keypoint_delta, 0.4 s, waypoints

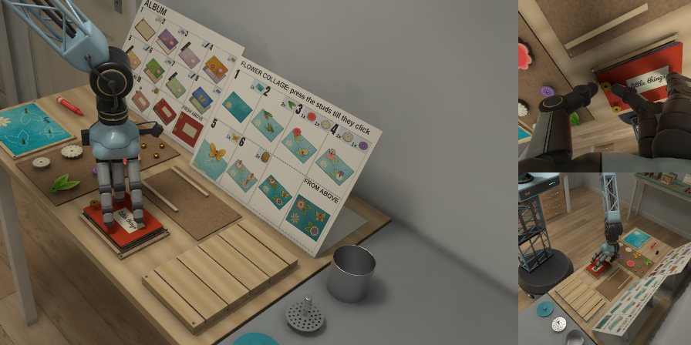R -237 794 997, -1 100 -1, 32 -1 -95, 21, tips 0 -23 175, 30 108 169, 0 21 177, -30 108 169. Base. Camera 1666, 6 59 81, 100 -10 0

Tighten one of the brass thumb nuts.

R501500499472499484528500521t500499501i500514489m500501501r500514490 B500500500
